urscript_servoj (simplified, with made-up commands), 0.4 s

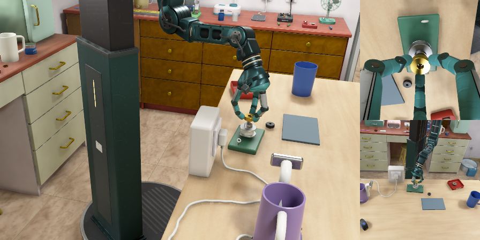R joints 78 10 85 -12 -57 -161, 149 -419 98, 0 0 -100, 7 100 0, 31, tips 0 -24 152, 21 12 152, -20 12 152. Torso joints 817. Base. Camera -716 -1134 638, 56 69 -46, 78 -62 2
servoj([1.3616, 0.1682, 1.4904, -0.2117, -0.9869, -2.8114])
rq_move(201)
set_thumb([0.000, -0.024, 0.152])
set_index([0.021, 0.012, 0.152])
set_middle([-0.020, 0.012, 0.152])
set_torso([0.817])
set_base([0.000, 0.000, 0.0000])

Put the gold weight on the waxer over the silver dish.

servoj([1.3626, 0.1713, 1.4231, -0.2207, -0.9236, -2.7951])
rq_move(227)
set_thumb([0.000, -0.020, 0.150])
set_index([0.017, 0.010, 0.151])
set_middle([-0.016, 0.009, 0.151])
